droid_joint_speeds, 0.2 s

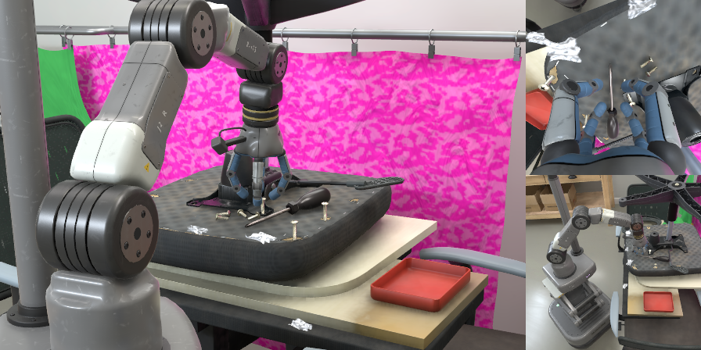R joints -51 35 76 7 62 -24, 299 390 179, -1 17 -99, 29 94 16, 39, tips 0 -28 123, 24 0 123, 0 24 123, -24 0 123. Torso joints 16. Camera 4 -882 533, 22 94 -24, 97 -24 -2

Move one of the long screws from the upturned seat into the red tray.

[-0.08, 0.29, -0.47, 0.08, 0.09, 0.21, 0.77, 0.000, 0.029, -0.006, -0.030, 0.000, -0.010, 0.000, -0.030, -0.010, 0.030, 0.000, -0.010, 0.000]
